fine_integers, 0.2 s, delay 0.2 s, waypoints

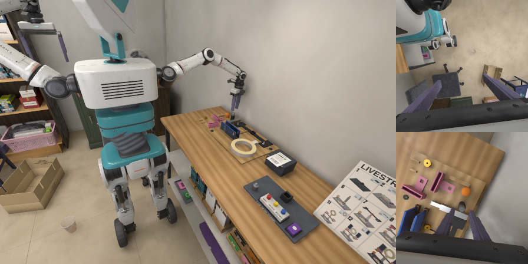R 81 -800 117, 0 0 -100, 27 -96 0, 44. L 339 282 472, 0 0 -100, 0 100 0, 128. Base. Camera -867 87 720, 71 -43 -56, -48 -88 6
8073,-80045,11732,-31085,-4251,15,4364,33891,28233,47187,-5,31413,-12,12800,0,0,0

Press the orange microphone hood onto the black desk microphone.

8074,-80065,10804,-31142,-4135,-1,4364,33888,28224,47187,-4,31414,-4,12800,-58,-1,-1
